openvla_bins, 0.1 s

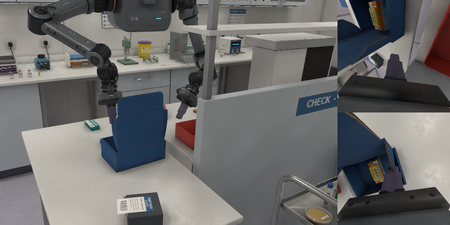R -238 35 1314, 9 99 12, -91 13 -40, 2. L 50 17 1449, -43 87 -23, 77 49 42, 0. Base. Camera 725, 3 -93 -36

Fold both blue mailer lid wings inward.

128 128 128 128 128 128 0 121 131 129 128 128 128 0 128 128 128
